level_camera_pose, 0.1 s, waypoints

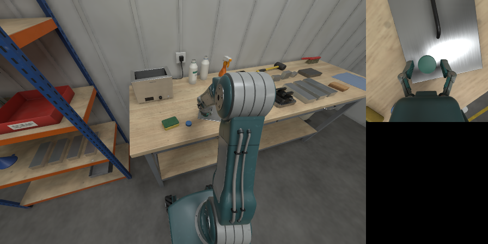R 151 556 589, 19 87 46, 92 0 -38, 53. Base. Head -13 48. Camera 582, 0 74 67, 100 0 0
R538639397519587546592500462053 B500500500 E500500

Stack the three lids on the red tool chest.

R535632395519587545592499462060
